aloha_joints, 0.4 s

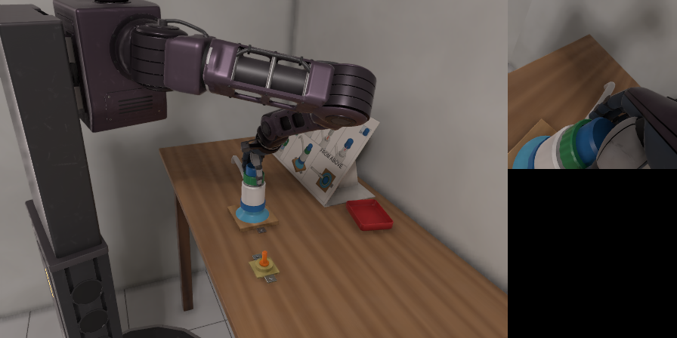R joints 83 47 -123 123 55 -26 12, 348 -56 136, 0 0 -100, 20 98 0, 66, tips 13 0 105, 18 78 105, 4 78 105, -10 79 102, -23 79 90. Torso joints 781. Base. Camera -197 -796 637, 53 71 -47, 81 -58 3
[1.452, 0.820, -2.149, 2.150, 0.952, -0.446, 0.213, 0.82, 0.013, 0.000, 0.105, 0.018, 0.078, 0.105, 0.004, 0.078, 0.105, -0.010, 0.079, 0.102, -0.023, 0.079, 0.090, 0.781, 0.000, 0.000, 0.000]

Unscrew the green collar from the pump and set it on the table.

[1.050, 0.885, -1.758, 2.310, 0.406, -0.939, 0.939, 0.82, 0.013, -0.001, 0.105, 0.018, 0.078, 0.105, 0.004, 0.079, 0.106, -0.010, 0.079, 0.102, -0.023, 0.080, 0.090, 0.781, 0.000, 0.000, 0.000]
